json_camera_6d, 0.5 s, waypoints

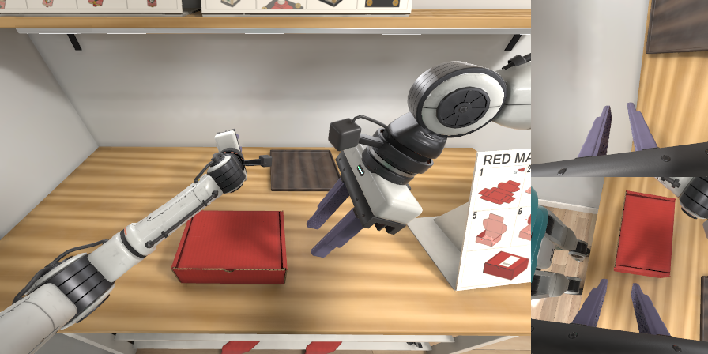R 92 103 369, -35 70 63, 0 -67 74, 44. L -92 -106 665, -5 -39 92, 22 89 39, 30. Base. Head 0 42. Camera 493, 0 -74 -67
{"right": {"position": [0.092, 0.103, 0.369], "rotation": [-0.939, -0.258, -0.229, 0.003, -0.668, 0.744], "gripper": 0.044}, "left": {"position": [-0.092, -0.106, 0.665], "rotation": [0.975, -0.219, -0.039, 0.216, 0.894, 0.393], "gripper": 0.030}, "base": [0.000, 0.000, 0.000], "head": [0.000, 0.732]}

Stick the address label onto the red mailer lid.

{"right": {"position": [0.093, 0.104, 0.370], "rotation": [-0.939, -0.257, -0.228, 0.003, -0.669, 0.743], "gripper": 0.044}, "left": {"position": [-0.092, -0.106, 0.666], "rotation": [0.975, -0.218, -0.039, 0.215, 0.893, 0.395], "gripper": 0.030}, "base": [0.000, 0.000, -0.030], "head": [0.003, 0.731]}
